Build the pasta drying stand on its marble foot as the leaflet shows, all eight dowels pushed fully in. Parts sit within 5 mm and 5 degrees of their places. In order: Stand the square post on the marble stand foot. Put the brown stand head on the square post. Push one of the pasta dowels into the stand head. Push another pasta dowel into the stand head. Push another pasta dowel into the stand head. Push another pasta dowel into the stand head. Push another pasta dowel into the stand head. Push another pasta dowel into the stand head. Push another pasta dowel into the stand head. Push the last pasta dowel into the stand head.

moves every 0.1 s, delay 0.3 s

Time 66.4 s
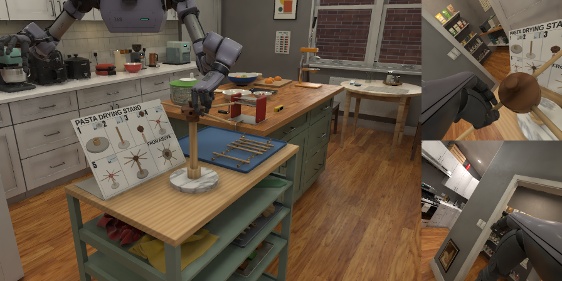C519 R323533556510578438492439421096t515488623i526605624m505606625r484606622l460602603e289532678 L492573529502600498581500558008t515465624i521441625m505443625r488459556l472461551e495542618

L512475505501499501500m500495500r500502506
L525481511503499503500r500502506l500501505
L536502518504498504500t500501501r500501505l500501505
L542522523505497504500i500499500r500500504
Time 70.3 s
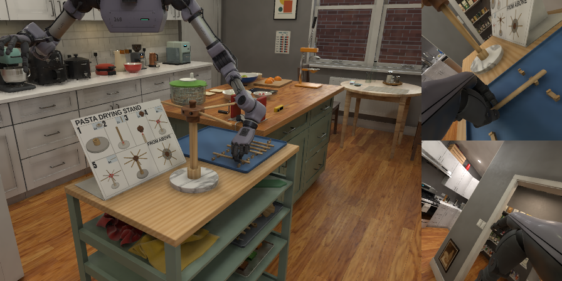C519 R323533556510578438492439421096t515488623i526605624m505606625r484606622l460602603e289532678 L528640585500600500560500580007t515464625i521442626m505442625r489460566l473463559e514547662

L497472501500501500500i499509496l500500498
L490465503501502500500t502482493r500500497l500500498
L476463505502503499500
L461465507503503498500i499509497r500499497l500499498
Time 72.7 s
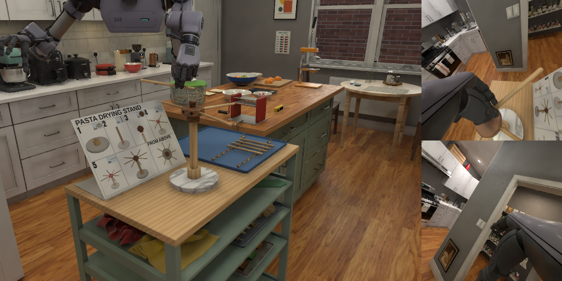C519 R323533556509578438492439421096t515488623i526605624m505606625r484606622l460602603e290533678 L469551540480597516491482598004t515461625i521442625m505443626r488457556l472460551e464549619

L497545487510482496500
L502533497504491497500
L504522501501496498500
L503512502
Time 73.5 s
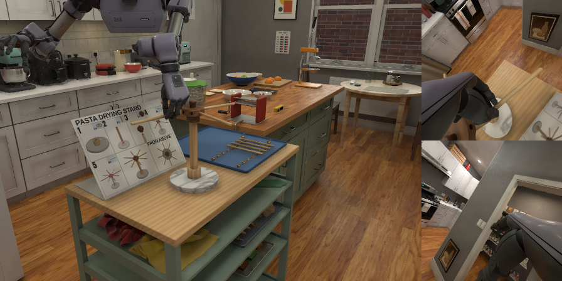C519 R323533556510578438492439421096t515488623i526605624m505606625r484606622l460602603e289532678 L462573523473591532444458572004t515461625i521442625m505443626r488457556l472460551e452536604

L502499503499502500500
L504497505499504501500
L505498505
L505499504t503482494m500512494
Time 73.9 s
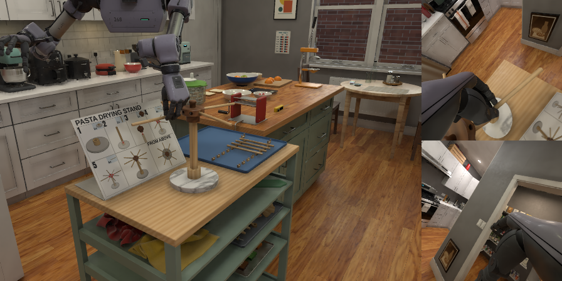C519 R323533556510578438492439421096t515488623i526605624m505606625r484606622l460602603e289532678 L462573523473591532445458572004t515461625i521442625m505443626r488457556l472460551e453537604

L504500504500501500500
L504500503
L505500503
L504500503
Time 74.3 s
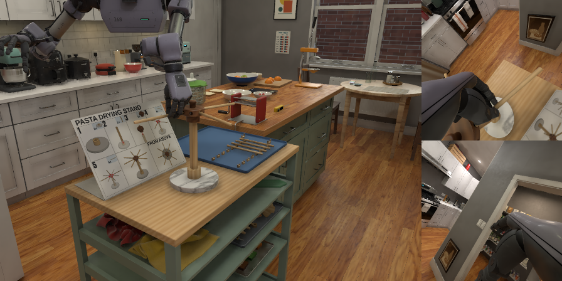C519 R323533556510578438492439421096t515488623i526605624m505606625r484606622l460602603e289532678 L464573525473591533448458574004t515462625i521442625m505444626r488457556l472460551e454538606

L502500502
L501500501t500481493m500509495
hold
hold
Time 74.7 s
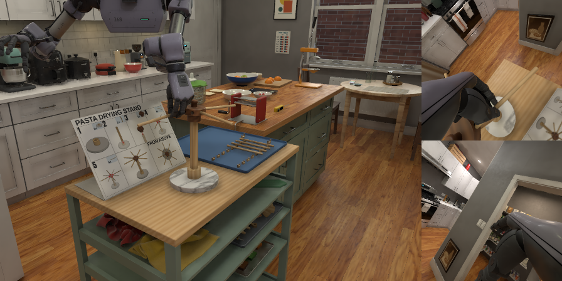C519 R323533556510578438492439421096t515488623i526605624m505606625r484606622l460602603e289532678 L465573526474591533448458575004t516462625i521442625m505445625r488457556l472460551e455540607

L497500498
L494500495
L492499493
L492499493
L494500496
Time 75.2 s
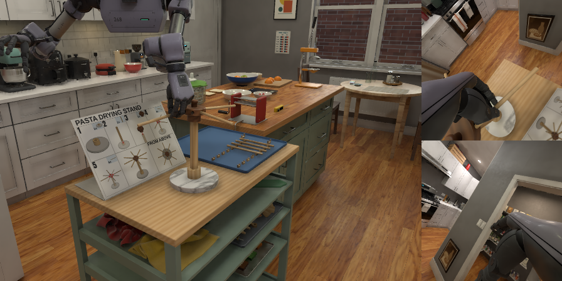C519 R323533556510578438492439421096t515488623i526605624m505606625r484606622l460602603e289532678 L465573526474591533448458574004t516462625i521442625m505444625r488457556l472460551e455539607

L497500498
hold
hold
hold
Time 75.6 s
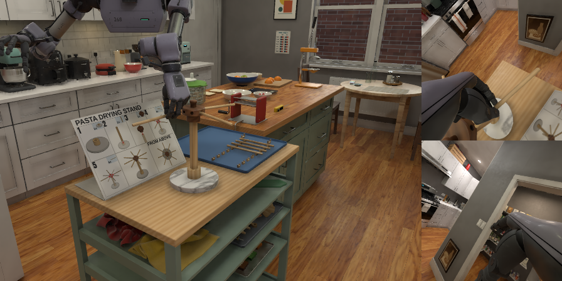C519 R323533556510578438492439421096t515488623i526605624m505606625r484606622l460602603e289532678 L462572523474591533448458574004t515462625i521442625m505444625r488457556l472460551e453537605

L504500502498502503500
L507500505496503505500
L508500506497502503500
L506500505
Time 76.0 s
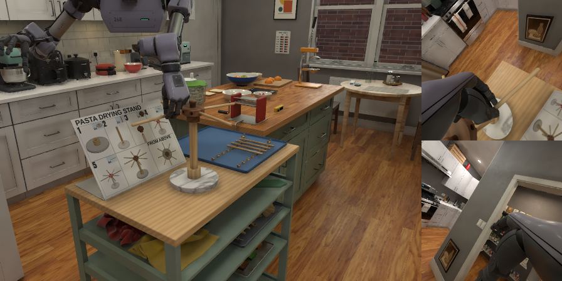C519 R323533556510578438492439421096t515488623i526605624m505606625r484606622l460602603e289532678 L462572523474591533448458575004t515462625i521442625m505444625r488457556l472460551e453537604

L505499504
L505500504
L503500503
hold
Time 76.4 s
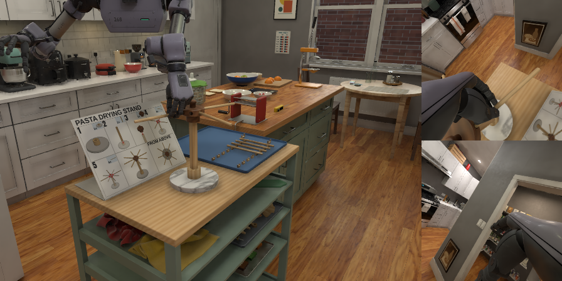C519 R323533556510578438492439421096t515488623i526605624m505606625r484606622l460602603e289532678 L465572525471591530452459578004t515462625i521442625m505444625r488457556l472460551e456540607

hold
L500500500
hold
hold
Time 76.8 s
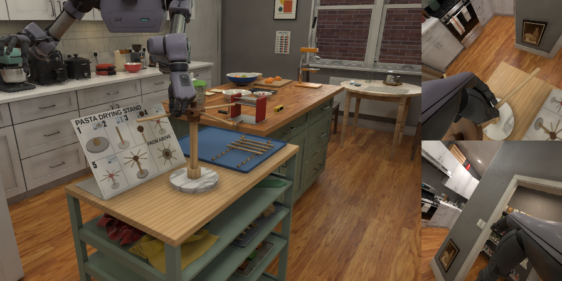C519 R323533556510578438492439421096t515488623i526605624m505606625r484606622l460602603e289532678 L466572526471591530452459578004t515462625i521442625m505444625r488457556l472460551e457541608

hold
L504500503
L507500506500501501500
L508500507
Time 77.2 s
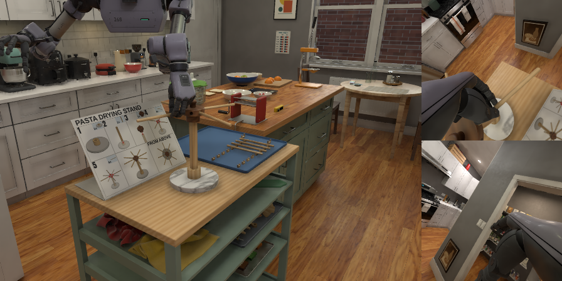C519 R323533556510578438492439421096t515488623i526605624m505606625r484606622l460602603e289532678 L466572526471591530452459578004t515462625i521442625m505444625r488457556l472460551e457541608

L508500507
L507499506499500500500t500482493
L505500504
L503500502
